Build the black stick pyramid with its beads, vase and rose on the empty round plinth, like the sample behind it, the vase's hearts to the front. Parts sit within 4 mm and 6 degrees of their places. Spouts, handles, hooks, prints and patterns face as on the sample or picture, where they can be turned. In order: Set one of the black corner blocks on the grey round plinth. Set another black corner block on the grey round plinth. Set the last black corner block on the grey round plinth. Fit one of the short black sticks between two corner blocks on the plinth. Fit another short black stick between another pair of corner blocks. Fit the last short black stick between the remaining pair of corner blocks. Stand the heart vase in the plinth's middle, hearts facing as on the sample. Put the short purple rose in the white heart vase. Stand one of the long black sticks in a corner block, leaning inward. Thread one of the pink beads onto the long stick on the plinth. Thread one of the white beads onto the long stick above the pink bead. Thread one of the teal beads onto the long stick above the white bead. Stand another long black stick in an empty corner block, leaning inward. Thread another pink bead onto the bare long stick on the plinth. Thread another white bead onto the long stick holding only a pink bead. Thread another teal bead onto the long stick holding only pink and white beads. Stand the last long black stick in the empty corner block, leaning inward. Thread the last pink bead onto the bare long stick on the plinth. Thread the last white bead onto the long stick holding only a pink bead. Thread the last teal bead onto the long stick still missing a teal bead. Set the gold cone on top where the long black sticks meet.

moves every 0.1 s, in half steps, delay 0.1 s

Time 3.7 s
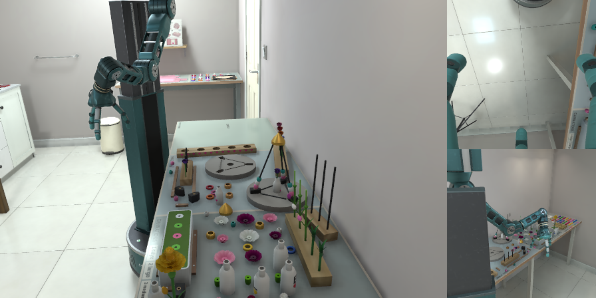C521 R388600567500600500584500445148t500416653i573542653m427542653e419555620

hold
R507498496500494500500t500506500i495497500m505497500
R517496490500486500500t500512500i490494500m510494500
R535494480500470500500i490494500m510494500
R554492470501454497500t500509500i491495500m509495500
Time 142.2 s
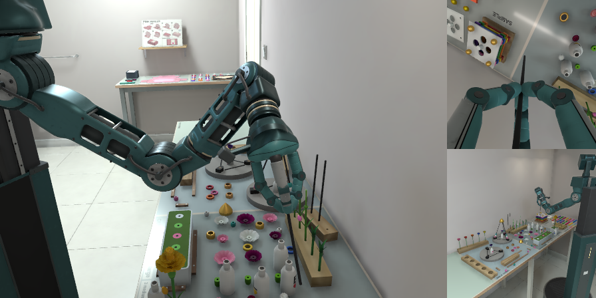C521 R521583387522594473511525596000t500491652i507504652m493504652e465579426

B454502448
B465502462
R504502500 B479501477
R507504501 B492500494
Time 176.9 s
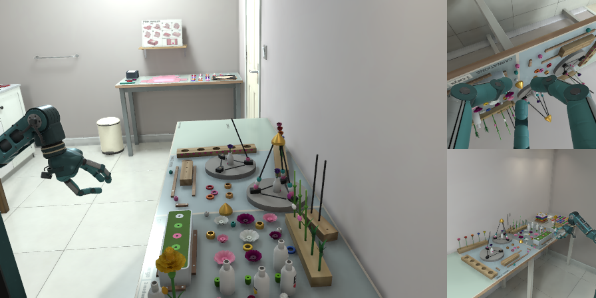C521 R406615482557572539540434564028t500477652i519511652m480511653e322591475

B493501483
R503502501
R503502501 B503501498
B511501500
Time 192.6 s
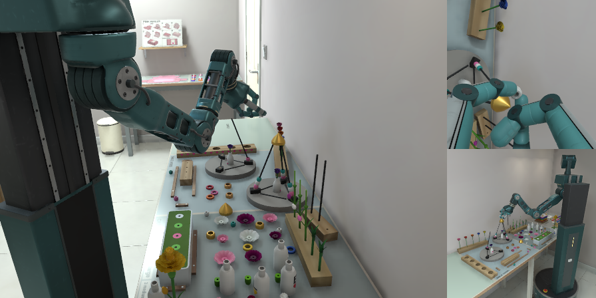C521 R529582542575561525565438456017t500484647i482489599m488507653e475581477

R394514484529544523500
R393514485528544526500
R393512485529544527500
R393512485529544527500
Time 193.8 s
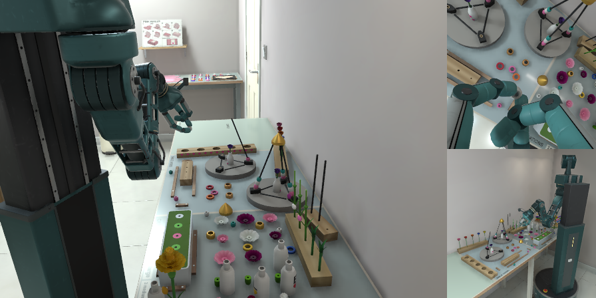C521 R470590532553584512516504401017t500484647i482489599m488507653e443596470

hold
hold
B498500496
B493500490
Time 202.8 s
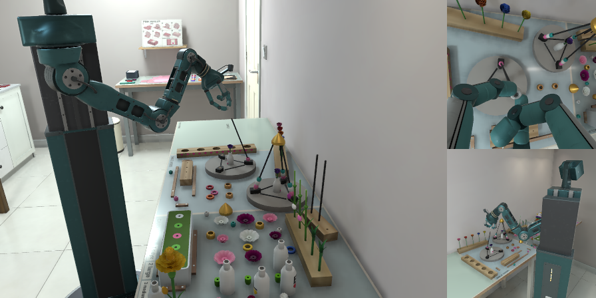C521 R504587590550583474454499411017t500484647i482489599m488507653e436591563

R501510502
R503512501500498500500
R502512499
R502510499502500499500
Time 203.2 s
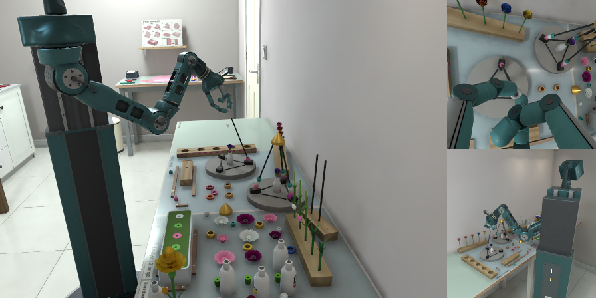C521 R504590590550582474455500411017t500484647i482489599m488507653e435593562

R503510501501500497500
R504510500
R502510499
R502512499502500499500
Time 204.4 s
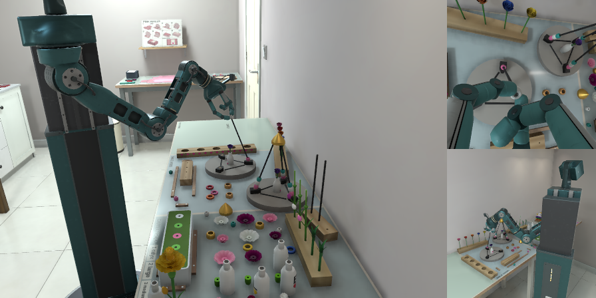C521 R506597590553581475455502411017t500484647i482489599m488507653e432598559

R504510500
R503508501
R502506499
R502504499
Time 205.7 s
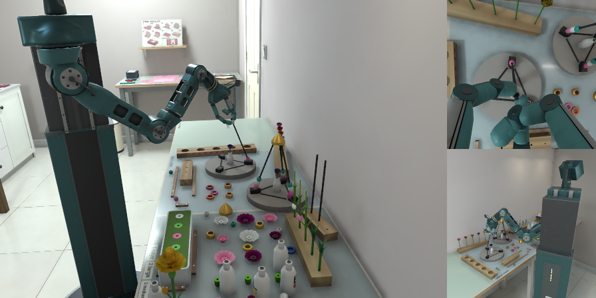C521 R509602589544589490459510409017t500484647i482489599m488507653e436598553

R505504497520492519500
R505504497521492518500
R503504496521494518500
R503504496521492518500
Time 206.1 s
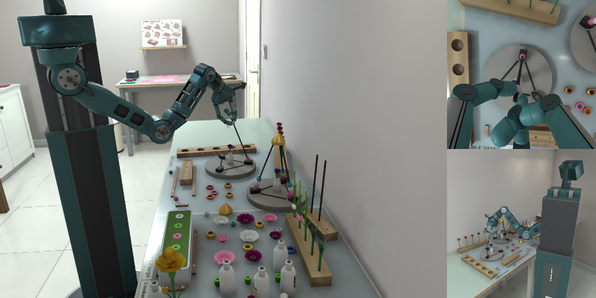C521 R509603589532595506463518409017t500484647i482489599m489506652e441597547

R505504497520492516500t500500503m494504503
R505504497520492516500t500502502m489506504
R505506497520492519500t500504500m485508505
R505506497520492519500m490506503
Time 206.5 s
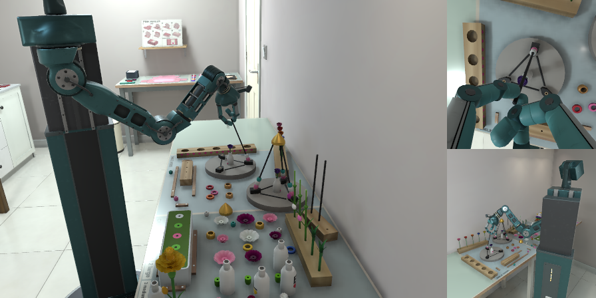C521 R510604589519596522465528410014t500489646i482489599m488507652e445595542

R505508497520494516500t500499500m501500500
R510522497517494514500t500497502m507496498
R508520498509496509500t500496502
Rm505497498
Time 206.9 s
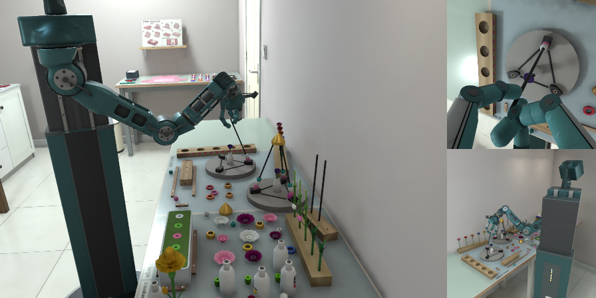C521 R511607589505593536466536413017t500491646i482489599m483510654e448594537

R500500500
hold
Rt500496501m496502500
Rt500493501m494503500
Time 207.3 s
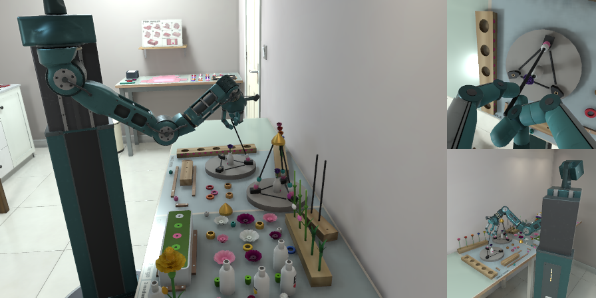C521 R511608589504593538466536413015t500488647i482489599m487507653e448594536

hold
Rt500496500
hold
hold
hold
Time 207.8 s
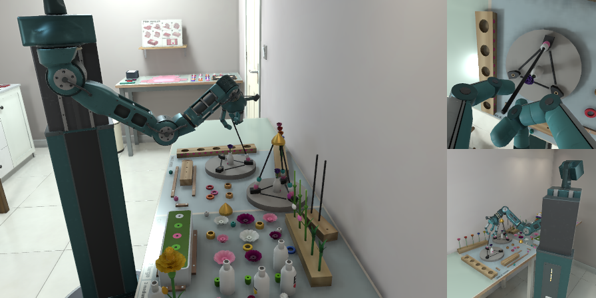C521 R511608589504593538466536413024t500481648i482489599m482511653e448594536

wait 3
R502492492
R506482485
R508478482
R506480483
R503490489
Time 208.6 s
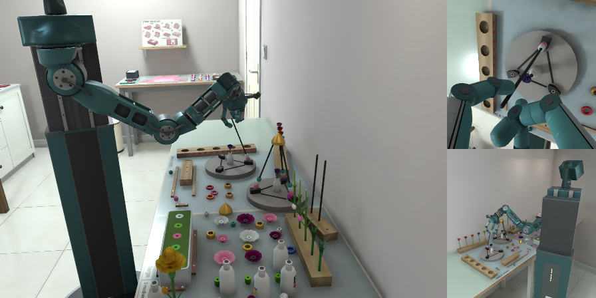C521 R512605586504593538466536413024t500481648i482489599m482511653e449592535

hold
R500500500
hold
Rt500502499i501501510m498501500
Ri505503515
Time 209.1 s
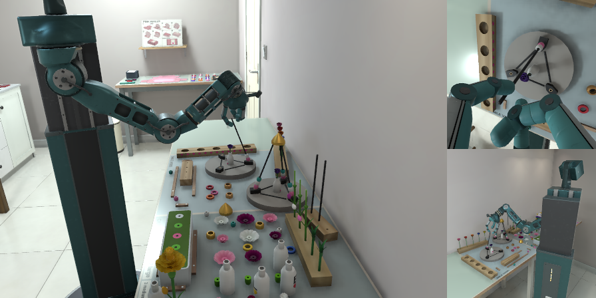C521 R513604585504593538466536413024t500481648i482489599m482511653e450591534

Ri508505518
Ri510506517
Ri511506516
Ri512507516
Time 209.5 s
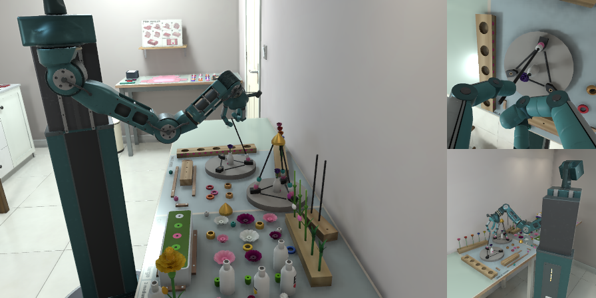C521 R513604585504593537466536413019t500483647i488493617m480512653e450591534

Ri514508515
Ri515509514
Ri513507511
Ri509505509
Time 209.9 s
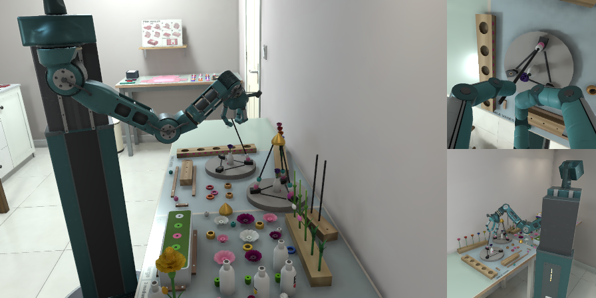C521 R513604585504593537466536413012t500483647i503502635m480512653e450591534

Ri507504507
Rt500497502i506503506
Rt500493506i506503506
R499498498t500494505i505503505
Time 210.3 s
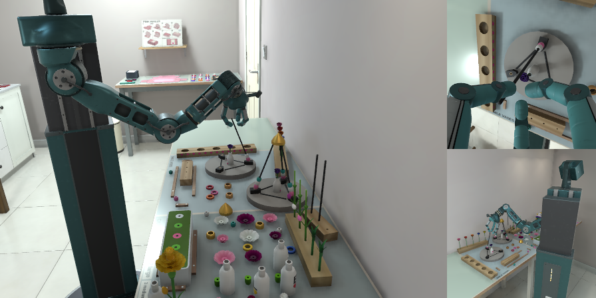C521 R513604585504593537466536413020t500483647i513508645m480512653e450591534

R502496495497494495500i505503505
R505496488493486488500
R506496478486474478500
R508498470479466471500
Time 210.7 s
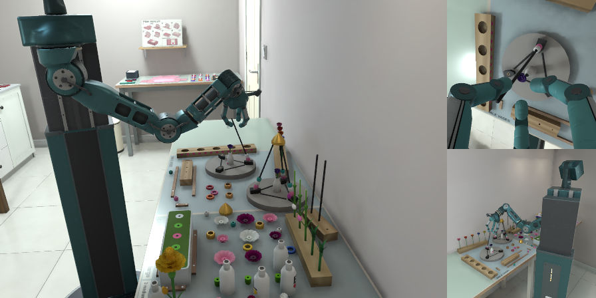C521 R513603583506593535472536411029t500477652i519511652m480512653e451591534

R509508467476460465500
R510518465475458464500
R508530466475458464500
R508536466476458465500
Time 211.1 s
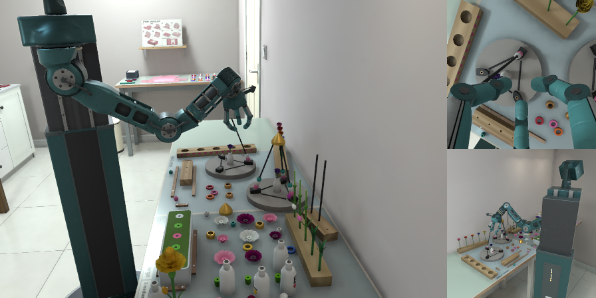C521 R516605576521595523506522403030t500477652i520512652m480512653e451591533

R509542467476456465500
R508546470476456465500
R508550473474456466500
R508550473474456466500
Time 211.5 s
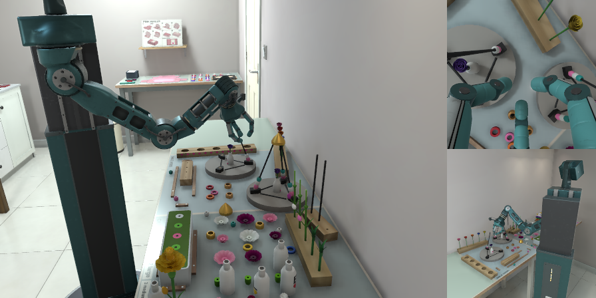C521 R518614569540590516541498409030t500477652i520512652m480512653e447596531

R506550474476456465500
R503550473476456465500
R501548474475454468500
R500544472473454469500
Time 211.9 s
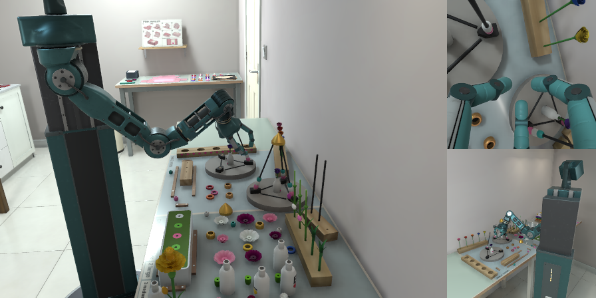C521 R520625563557580516564469429030t500477652i520512652m480512653e441604529

R497538470473454469500
R491536468474452471500
R488530466475452473500
R487524464475452473500
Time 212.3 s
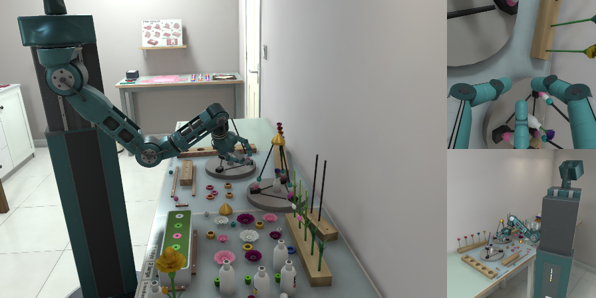C521 R519633556568570524573442463030t500477652i520512652m480512653e434610526

R486518459474452474500
R484514456472452474500
R483512454471450477500
R484508452470450480500
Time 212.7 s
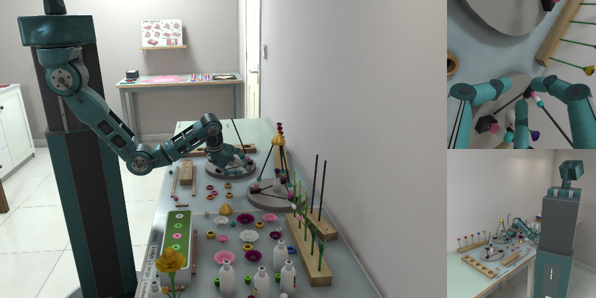C521 R516637548570562536566425502030t500477652i520512652m480512653e427615521

R486504446470450483500
R486504442467450486500
R488502438466450492500
R491500434465450495500
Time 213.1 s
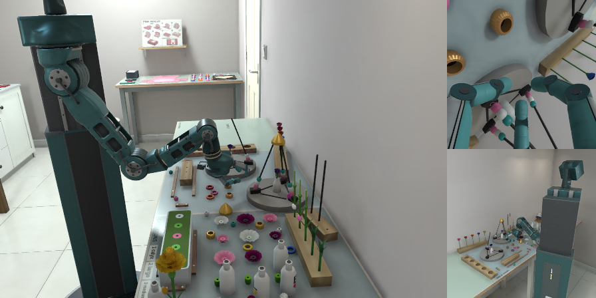C521 R513639536562563547547422542030t500477652i520512652m480512653e425616517

R490498430464450497500
R488498426463452500500
R486496423464452502500
R487494420463450504500
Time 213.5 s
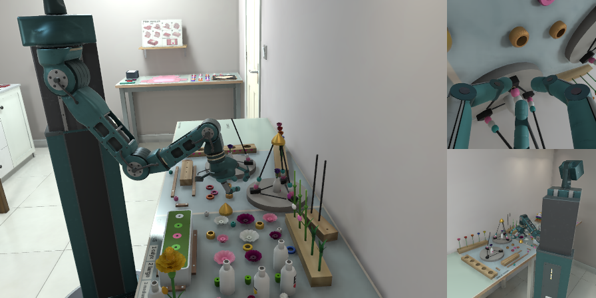C521 R510639521545574549523437574030t500477652i520512652m480512653e429614512

R485494421462450505500
R485496424462452505500
R484498426463452507500
R486500430463452507500
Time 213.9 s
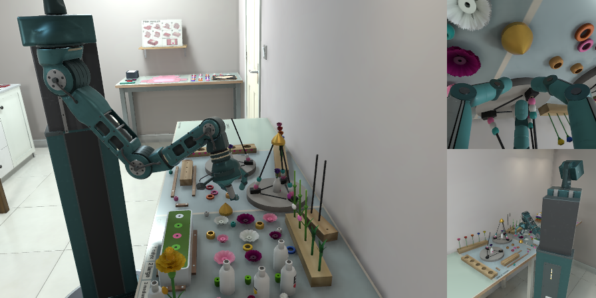C521 R506638503525588540494461592030t500477652i520512652m480512653e433611507

R487504436464452509500
R487510443464452509500
R489516456464454509500
R490522466465456508500
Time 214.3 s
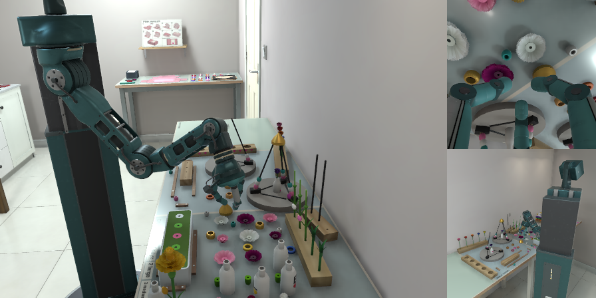C521 R503639488508598520462484591030t500477652i520512652m480512653e434610506

R494520481473466506500
R497514490482478505500
R500508496
R500504500497498499500
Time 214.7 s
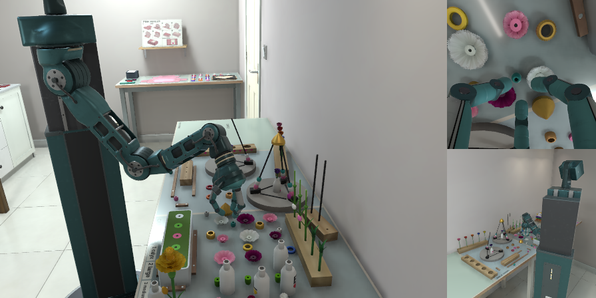C521 R501644483500600501440499580030t500477652i520512652m480512653e431612508

hold
hold
Ri510506500
Ri516509502
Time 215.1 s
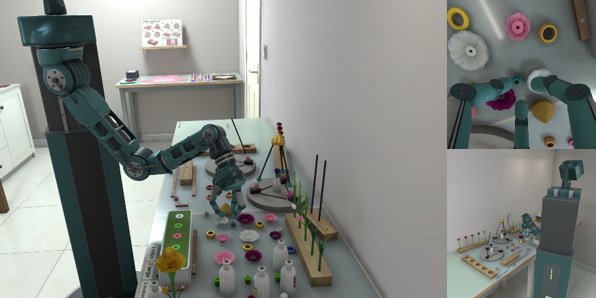C521 R501644483500600500439500579030t500477652i520512652m480512653e431612508

Ri517510502
Ri518510501
Ri516509499
Ri515508498
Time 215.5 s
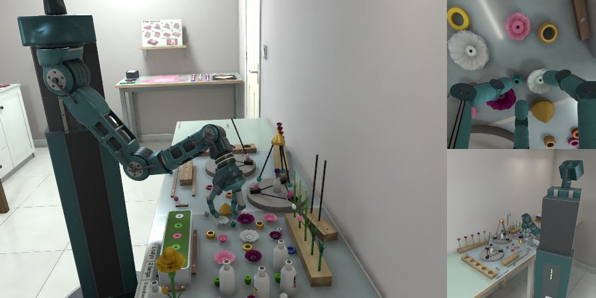C521 R501644483500600500439500579043t500477652i537521654m480512653e431612508

hold
hold
Ri502501500
hold
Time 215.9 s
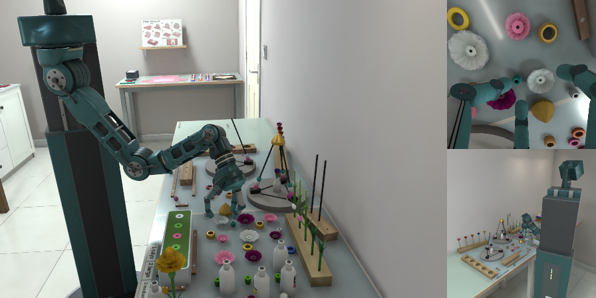C521 R501644483500600500439500579053t500477652i551529652m480512653e431612508

hold
R499504498
R500510496
R498526497
R499538498
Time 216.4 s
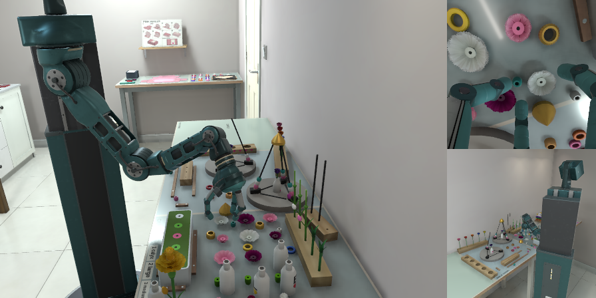C521 R502646482500600500439500579054t500477652i552530653m480512653e430612508

R500538500
R498528501
R498516501
hold
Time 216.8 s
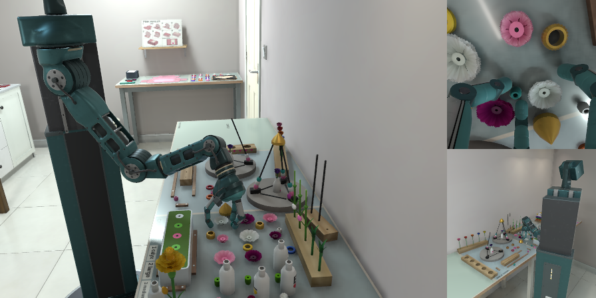C521 R501653482500600500439500579054t500477652i552530653m480512653e428614508

hold
hold
Rt500509500m508495500
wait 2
Rt500504500m504497499
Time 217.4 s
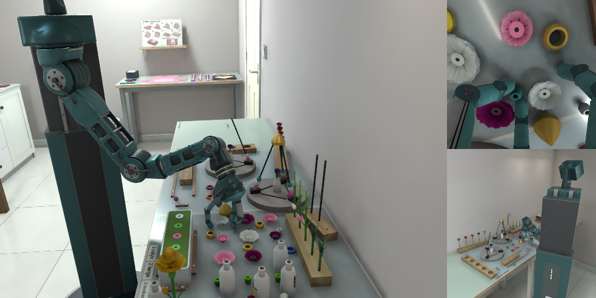C521 R501653482500600500439500579047t500483653i552530653m484509653e428614508

Rt500505499m506496498
Rt500507498m509495497
Rt500509497m511494495
R500500500t500510496m513493494
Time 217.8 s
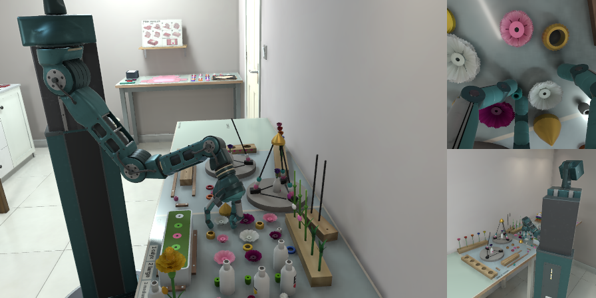C521 R501653482500600500439500579044t500485653i552530653m486508654e428614508

Rt500510495m514492492
Rt500511494m516491490
hold
hold
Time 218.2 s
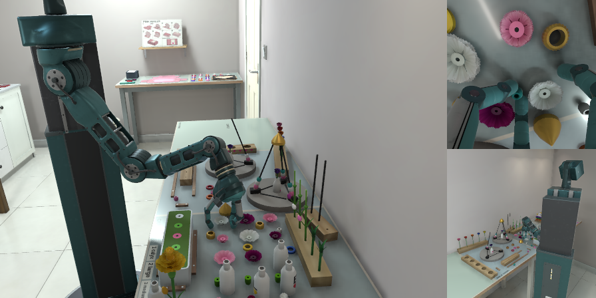C521 R501653482500600500439500579043t500485653i552530653m486508653e428614508

R500492500t500501500m502499499
R500484500m503498499
R502472499t500502499m505497498
R501464502502502499500t500504498m508495497
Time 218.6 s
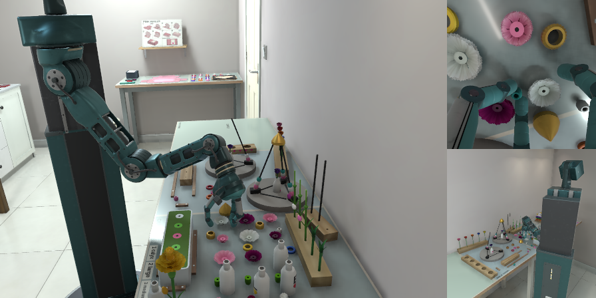C521 R501651482500600500439500579045t500484654i552530653m485509654e428614508

R502462515511518496500t500506497m510494495
R504466532523534492500t500508496m512493494
R506470552531544490500
R509478569534548488500
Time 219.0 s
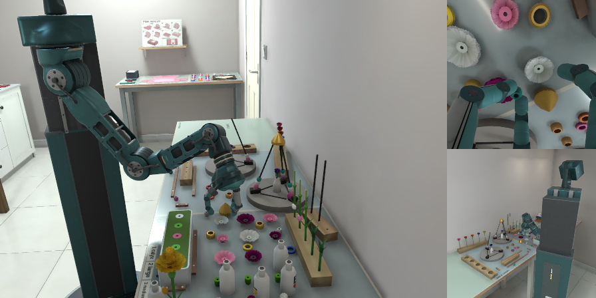C521 R502643487506599511454493588044t500484653i552530653m486508653e431612508

R511486581534548488500t500502500m502499499
R511492590533548489500t500503500m503498498
R515496597531548490500t500505499m505497497
R519500599533548489500t500507498m507496496
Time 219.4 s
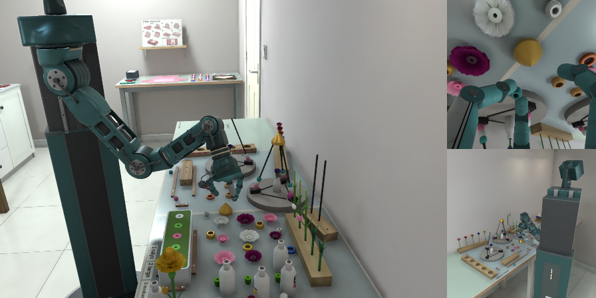C521 R505640506523593530486473595045t500484654i552530653m486508653e431612511

R521502598533550489500t500509496m509495495
R522504596532550491500t500510495m511494494
R524504592531550494500
R527504588531550494500
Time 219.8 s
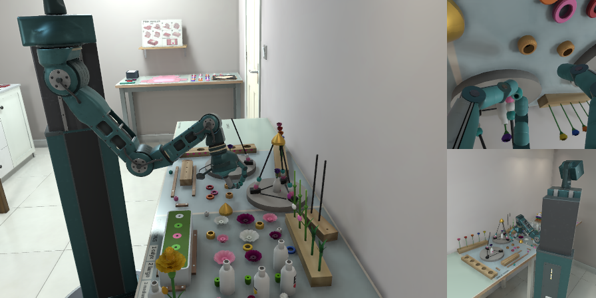C521 R510640528543582538518451585044t500486653i552530653m485508653e430614518

R524502583530552497500t500500499m503498499
R521502578531552498500m506497499
R520502572530552499500m508495498
R516502565529552502500t500503499m510494496
